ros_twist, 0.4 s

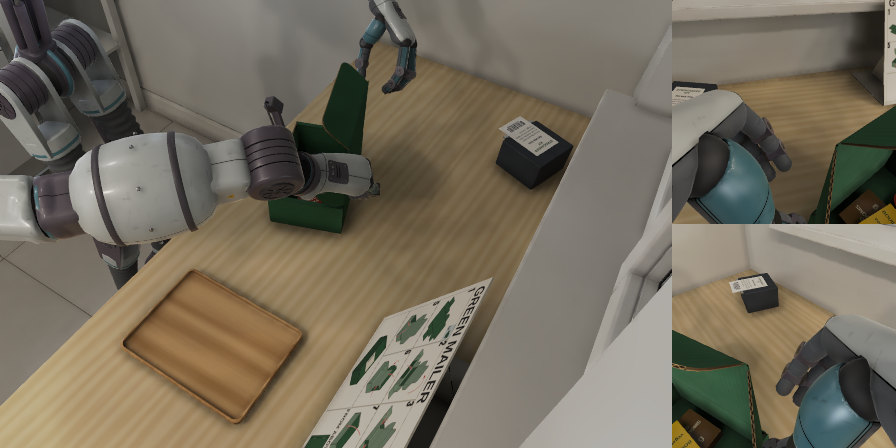R 694 -100 194, -28 44 -85, 90 43 -7, 47, tips 21 24 153, 30 92 155, 6 91 155. L 649 224 193, -16 -51 -85, -98 17 8, 47, tips 21 -24 154, 30 -92 154, 6 -91 154. Base. Camera 945 -738 928, -23 59 -78, 92 39 2

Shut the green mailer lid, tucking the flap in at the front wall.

right_twist: {linear: {x: 0.000, y: 0.000, z: 0.000}, angular: {x: 0.00, y: 0.00, z: 0.01}}
right_gripper: {position: 0.047}
right_thumb: {thumb_x: 0.000, thumb_y: 0.000, thumb_z: 0.000}
right_index: {index_x: 0.000, index_y: 0.000, index_z: 0.000}
right_middle: {middle_x: 0.000, middle_y: 0.000, middle_z: 0.000}
left_twist: {linear: {x: 0.002, y: -0.001, z: -0.003}, angular: {x: 0.00, y: 0.00, z: 0.00}}
left_gripper: {position: 0.047}
left_thumb: {thumb_x: 0.000, thumb_y: 0.000, thumb_z: 0.000}
left_index: {index_x: 0.000, index_y: 0.000, index_z: 0.000}
left_middle: {middle_x: 0.000, middle_y: 0.000, middle_z: 0.000}
cmd_vel: {linear: {x: 0.000, y: 0.000}, angular: {z: 0.000}}
